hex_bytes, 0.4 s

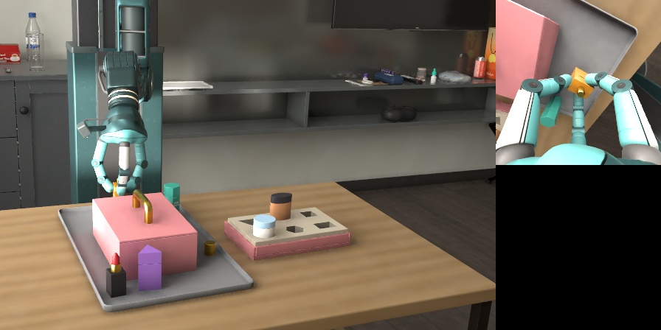R -234 441 1265, -4 99 -10, -28 8 96, 24, tips 0 -20 151, 18 10 152, -18 10 152. Base. Camera 514, 1 29 96, 100 -5 0

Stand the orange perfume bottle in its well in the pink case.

80C7F3732800800800F03800800800800800800800800800800800800
